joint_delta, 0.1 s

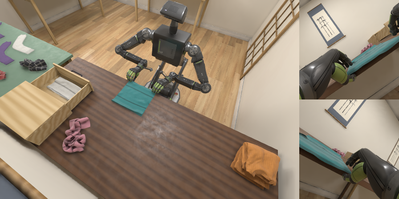R joints 36 50 -83 138 -50 -88 89, 427 -155 11, 81 -4 -58, 58 -3 81, 31, tips 15 17 124, 21 61 125, 4 64 125, -13 59 122, -27 63 109. L joints 33 44 -78 136 -49 -69 84, 427 68 12, 79 -20 -57, -56 14 -82, 30, tips 15 -16 124, 21 -61 126, 4 -61 125, -12 -58 122, -28 -64 109. Torso joints 245. Base. Camera 1057 329 886, -51 -24 -83, -49 87 5

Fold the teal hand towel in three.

R498501499505498497497496t500500500i500495500m500496500r500494499l500495500 L499502500504500498498495t500500500i500506500m500505500r500506499l500505500
